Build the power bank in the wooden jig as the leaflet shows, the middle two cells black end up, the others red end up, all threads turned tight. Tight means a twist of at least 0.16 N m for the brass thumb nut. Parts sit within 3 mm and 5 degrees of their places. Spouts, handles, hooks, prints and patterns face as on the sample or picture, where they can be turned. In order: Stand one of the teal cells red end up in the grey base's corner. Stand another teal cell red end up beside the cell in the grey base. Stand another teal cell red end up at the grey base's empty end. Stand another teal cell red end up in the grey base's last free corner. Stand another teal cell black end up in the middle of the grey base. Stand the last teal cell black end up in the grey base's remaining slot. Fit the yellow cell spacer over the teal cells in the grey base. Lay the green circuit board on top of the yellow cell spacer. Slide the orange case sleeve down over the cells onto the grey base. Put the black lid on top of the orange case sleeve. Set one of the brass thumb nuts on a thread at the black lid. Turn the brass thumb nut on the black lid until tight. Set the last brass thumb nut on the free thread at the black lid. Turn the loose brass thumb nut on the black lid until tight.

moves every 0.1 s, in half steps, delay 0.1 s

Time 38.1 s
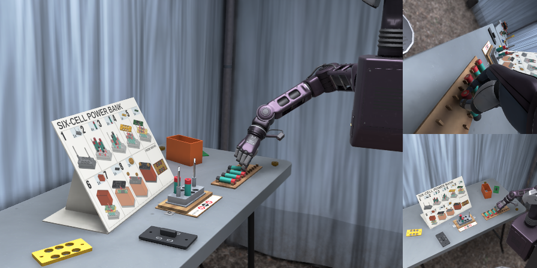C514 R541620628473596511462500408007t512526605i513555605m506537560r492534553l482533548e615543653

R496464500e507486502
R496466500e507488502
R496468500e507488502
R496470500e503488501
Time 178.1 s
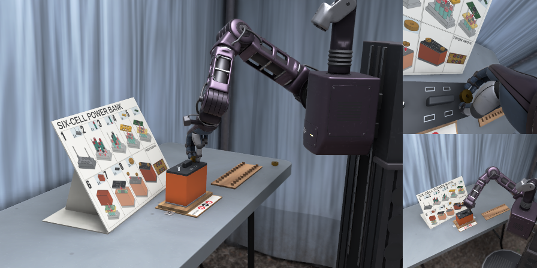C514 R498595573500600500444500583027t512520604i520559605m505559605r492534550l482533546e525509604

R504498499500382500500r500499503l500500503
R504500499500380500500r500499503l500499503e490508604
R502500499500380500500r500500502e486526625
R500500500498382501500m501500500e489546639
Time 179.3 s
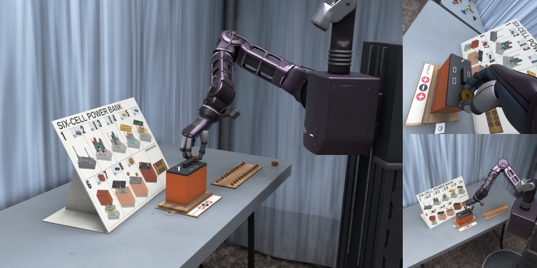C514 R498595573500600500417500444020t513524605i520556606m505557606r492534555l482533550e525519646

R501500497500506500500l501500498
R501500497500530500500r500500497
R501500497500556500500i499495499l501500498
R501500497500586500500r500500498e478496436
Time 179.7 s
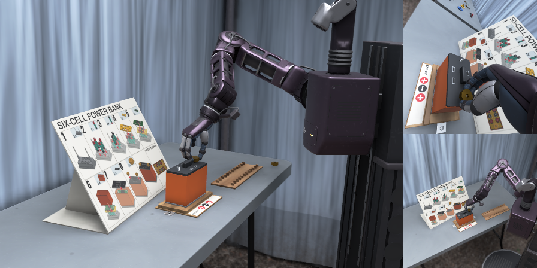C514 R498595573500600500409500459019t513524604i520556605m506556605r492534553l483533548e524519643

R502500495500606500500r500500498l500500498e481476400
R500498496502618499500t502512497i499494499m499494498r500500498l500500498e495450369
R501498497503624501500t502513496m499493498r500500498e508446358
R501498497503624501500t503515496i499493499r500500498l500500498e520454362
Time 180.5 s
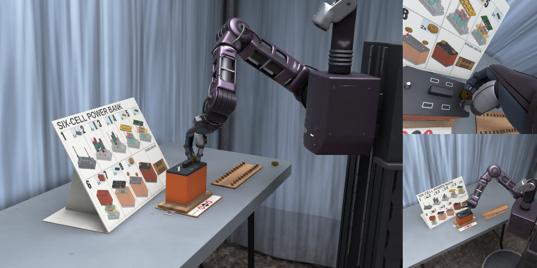C514 R498595573500600500456500590018t513525604i520555605m505555605r492534548l482534544e525510602

R500498500500580500500e516500440
R501498497500546500500
R501498497500520500500t501514495r500501499l500501499
Rt501512496i499494498
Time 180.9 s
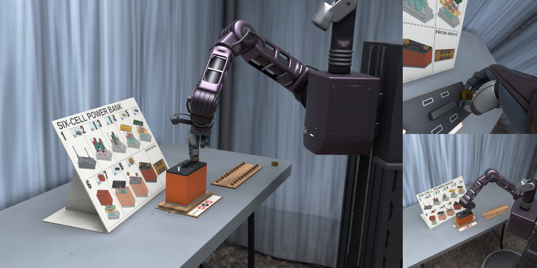C514 R498595573500600500493500600018t513525604i520556605m504555605r491535548l482534543e527511595

Rt501509497m501495498r500501499
Rr500501499
Rt501505499i499497500m500497499
R502498499500496500500t500501500i500500501m499500500r500499500
Rt500498500i500502500m499502500r500499501
R502500499500494500500t500496500i500504500m500504500
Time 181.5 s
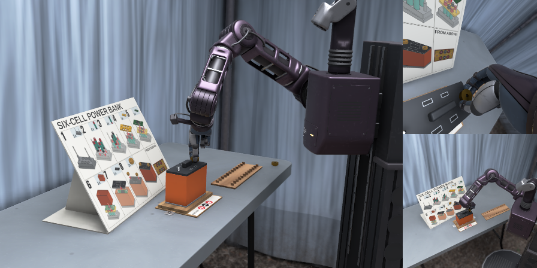C514 R498595573500600500491500600021t513523605i521557606m504557605r492535547l482535543e527510595

R503500501500482500500e498498511
R503500501500460500500i500502500l500500501e492500531
R503500501500432500500t500498500r500500502l500500502e484502553
R502500499500404500500r500499505l500499502
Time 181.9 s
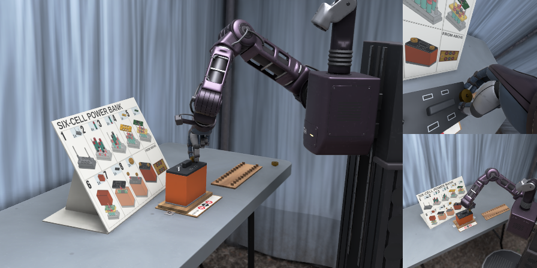C514 R498595573501600500468500595027t513520604i520560606m505560605r492535548l482535544e526510600

R502498499498388501500r500499504l501498505
R504498499500382500500m501500500l500499503
R504498500500380500500r500500502e498494591
R502500499500380500500l500500501e487520618
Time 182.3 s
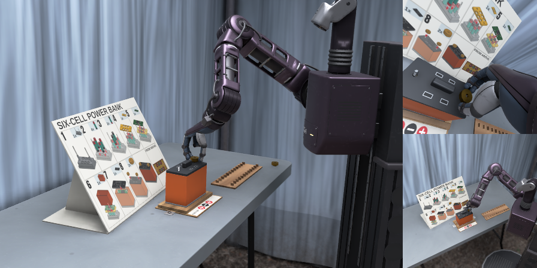C514 R498595573501600501411500546028t513519604i520560606m505560605r492534552l482533547e526507613

R502500499498382501500r500500502e487538633
R500500500498382501500r500500502l501500501e494546637
R500498500498390501500l500500501e502554630
R500498500498410501500l500500501
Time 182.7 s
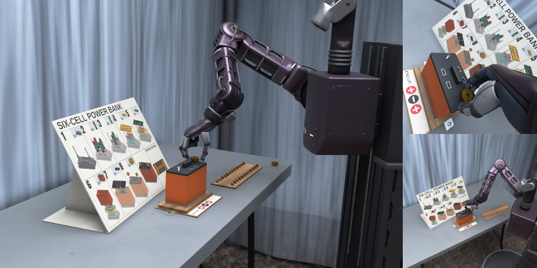C514 R499595573501600500402501480028t513519604i520560606m506560605r492534554l482533548e524512631

R499500498499438503500t500505500i499494500m500495500r500500501l500500502e507532564
R499500496501466502500
R500500496500484500500t500505500i500494500m500495500
Rt500502500i500499500m500500499
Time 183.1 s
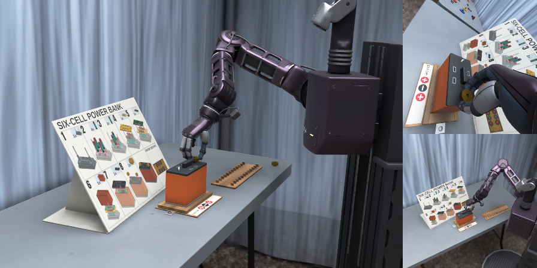C514 R498595573500600500417500445021t513522605i520556606m506556606r492534556l482533550e525519645

R502500499500498500500t500505499i500496499m500497499r500500499l501500499
R502500499500502500500t501511497i499494498m500495498r500500498l500500498
R502500499500516500500t501515495i499491497m499492497r500500497l501500498
R504498499500540500500l501500498
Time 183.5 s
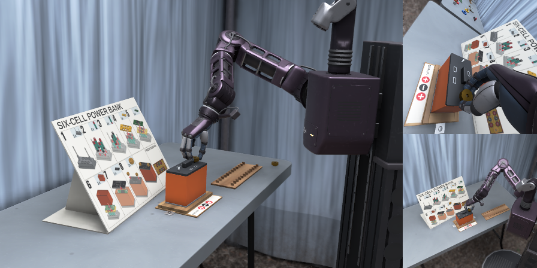C514 R498595573500600500417500445019t513523604i520555606m506555605r492534554l482533549e525519646

R503498497502570499500t502514496i499491498r500500498l501500498
R501498497502598499500m500493498r500500498l500500498e478490419
R500500496500616500500i498491497r500500498l500500498e489460380
R500500496501622502500e501448363
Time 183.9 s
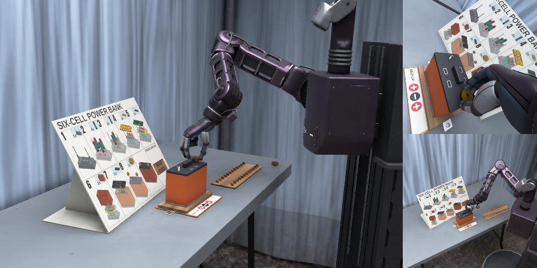C514 R498595573501600500400501500018t512524604i521554606m505555605r492534551l482533546e522517632

R501498497503624501500r500500498l500500498e514448358
R501498497503624501500e522462367
R499498498503624501500e519482386
R499498498501624502500t503515496r500501498l500501498e509506411
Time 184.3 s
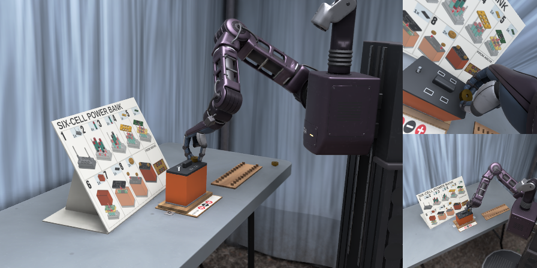C514 R498595573500600500424500565018t512524604i520554605m505554605r492534550l482533545e524510612

R499498498500614500500e509508428
R499498498500594500500e514504437
R499498498500562500500t501508498i499496499m500497499e515500454
Rt499500500i500499500m500500501r500499501l500499501
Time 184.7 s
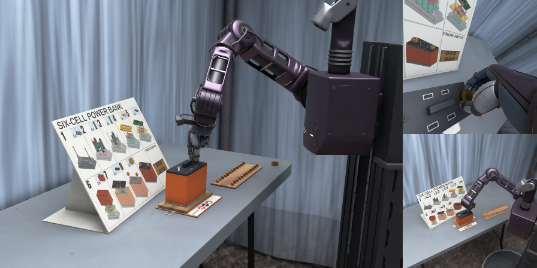C514 R498595573500600500488500599018t512524604i520555605m505554605r492534548l482534543e527511595

R502498499t500498500i500502500m500502500
R502500499500496500500t500496500i500504500m500504500
R502500499500482500500e496498512
R502500499500460500500e491500531
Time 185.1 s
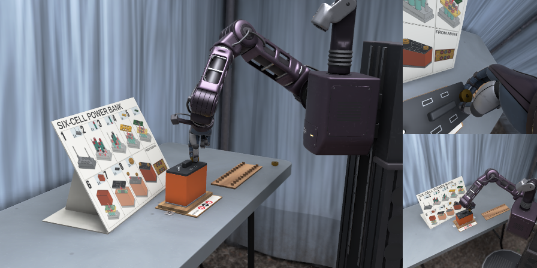C514 R498595573500600500487500599026t512520604i520558605m505558605r492533549l482533544e527510595

R503500501500430500500r500500502l501500503e484502553
R503500501500404500500t501499500i500501500m500501500r500501504
R502498499500388500500l500500502
R504498499500382500500r500500502l500500501
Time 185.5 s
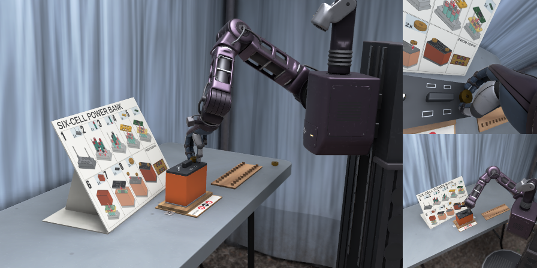C514 R498595573500600500436500577028t512519604i520560605m505560606r492534552l482533547e526509605

R504498499500380500500r500500502l500500501e496494591
R503498501498380501500e486520621
R502500499498382501500r500500502l500500501e485538636
R500500500498380501500l500500501e494546637
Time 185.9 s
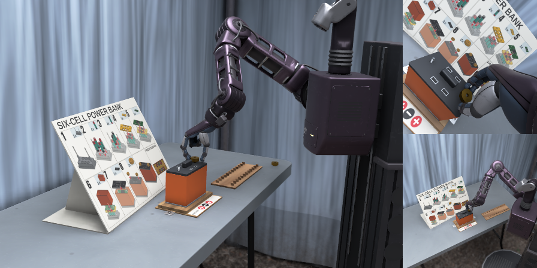C514 R499595573500600500400500509028t513519604i520560605m505560606r492534554l482533548e524510625

R500500500500390500500l500500501e503552625
R500498500500410500500l500500501
R500498500498436501500t500505500i500494500m500494500r499500501l500500502e509536567
R499498498498466501500
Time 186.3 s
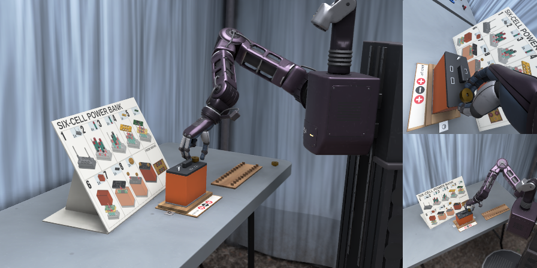C514 R499595574500600500413500450027t513519604i520559606m505559606r492534555l482533549e525518644

R501500497500486500500i500494500m500494500
R501500497500494500500t500504500i500500499m500500499
Rt500503499i499497499m500497498
R504500499500500500500t501509498i499495499m500494498r500500498l501500498
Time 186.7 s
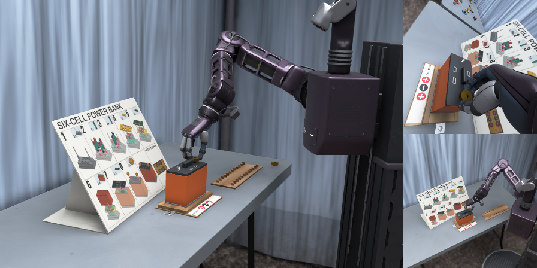C514 R498595573500600500417500444021t513523605i520556605m505556606r491534556l482533550e525519646

R501500497500516500500t501513496i499491498m500491497
R501500497500542500500t501514496r500500497
R501500497500572500500t501514496i499492498m500491497l501500498e482496447
R501500497502598499500r500500498
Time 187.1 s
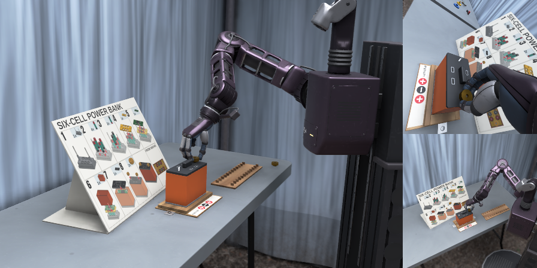C514 R498595573500600500409500458018t513524604i521554605m505555605r491534553l482533548e524519644

R503500497502614499500r500500498l500500498e487460383
R503500497503620501500r500500498l500500498e499450363
R502500499503624501500e514446358
R502500499503626501500r500500498l500500498e522462366
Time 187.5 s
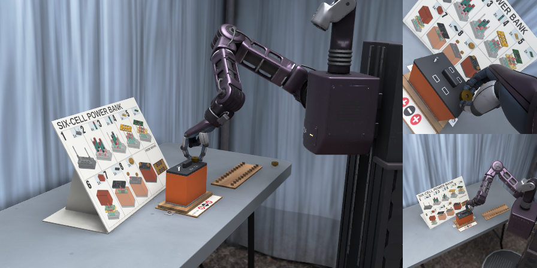C514 R498595573500600500408500539018t512524604i520554605m506555605r492533551l482533546e523512619

R499500498500624500500e519484388
R499500498501622502500r500501498l500501498e510506413
R501500497500612500500e509510428
R501500497500594500500e514504435
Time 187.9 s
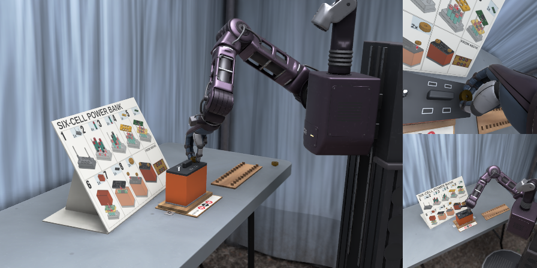C514 R498595573500600500464500593018t512524604i520553605m506555605r492534549l482534544e526511600

R501500497500564500500t503515496r500501499l500501499e514500452
R501500497500532500500
hold
hold
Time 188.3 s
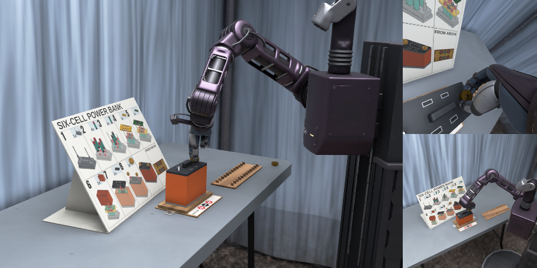C514 R498595573500600500493500600018t513524604i521554606m506555606r492535548l481535543e527511594

Rr500501499
Rt501511497i499495499m499494498
R502500499500498500500t500504499i500498499m500498499
R502500499500496500500t500499500i500501500m500501500r500499501
R502500499500494500500t500497500i500503500m501503500
R502500499500490500500t500495500i500505500m500505500
